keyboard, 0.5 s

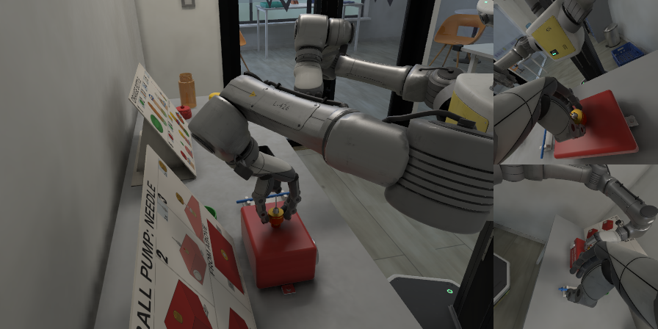R 152 342 826, 0 100 0, -17 0 -98, 30, tips 15 27 134, 26 73 135, 7 74 136, -11 44 71. L 48 431 573, 0 100 -1, -89 -1 -46, 29, tips 15 -26 135, 26 -71 136, 6 -72 136, -11 -47 60. Base. Camera 546, -1 48 88, 100 3 0

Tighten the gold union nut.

R> s1 L> a1 q56 z9 thumb 0 1 0 index 0 -5 0 middle 0 -5 0 ring 0 2 10
